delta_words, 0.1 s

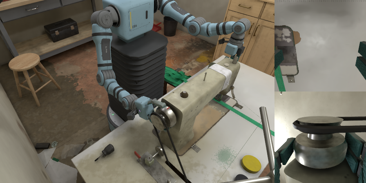R 85 545 447, 59 -39 -71, 26 92 -30, 84. L 479 638 867, 0 100 0, 76 0 66, 120. Camera 1509, -2 68 73, 100 3 0

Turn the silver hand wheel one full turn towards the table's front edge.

R right 0 open 16 L right 0
